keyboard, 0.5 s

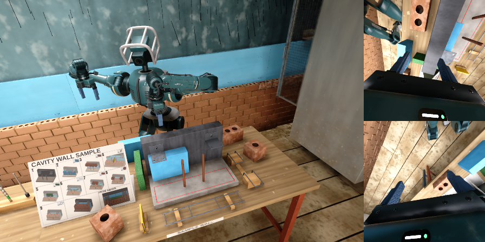R -619 455 1144, 0 100 -1, 92 -1 -38, 110. L -149 478 849, -4 99 13, 27 14 -95, 72. Base. Camera 1555, -4 51 86, 100 7 0

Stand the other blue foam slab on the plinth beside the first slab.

L> a63 f54 w66 k4 l1
